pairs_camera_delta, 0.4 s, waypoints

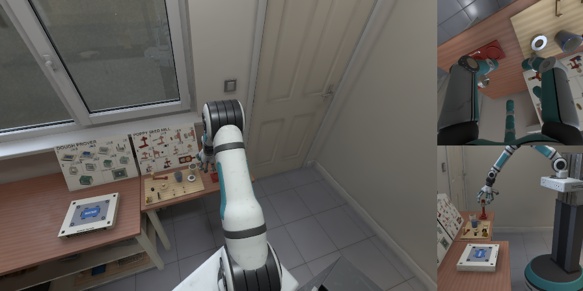R -62 104 1098, -7 49 87, -48 -78 40, 91, tips 0 -47 147, 44 -15 147, 33 46 147, -33 46 147, -110 -35 131. Base. Camera 1731, 0 -74 -67

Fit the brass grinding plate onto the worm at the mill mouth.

position x=-132 y=+45 z=-36 rotation rx=-0.2 ry=-12.7 rz=-21.2 grip=+1 thumb thumb_x=+0 thumb_y=+0 thumb_z=+0 index index_x=+0 index_y=+0 index_z=+0 middle middle_x=+0 middle_y=+0 middle_z=+0 ring ring_x=+0 ring_y=+0 ring_z=+0 little little_x=-2 little_y=+0 little_z=-2 | base forward=+0 left=+0 turn_left=+0.0
